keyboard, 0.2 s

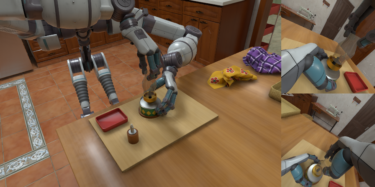R 4 371 669, 2 100 -1, 53 -2 -85, 28, tips 21 33 153, 34 82 155, 9 81 154. L 11 521 675, -73 47 -49, -55 1 84, 84, tips 22 -7 153, 30 -111 155, 6 -111 154. Base. Camera 1388, -4 57 82, 100 7 0

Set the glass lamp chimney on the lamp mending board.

R> d6 r21 s7 e9 x15 thumb 0 2 0 index -1 -2 -1 L> f1 w1 x15
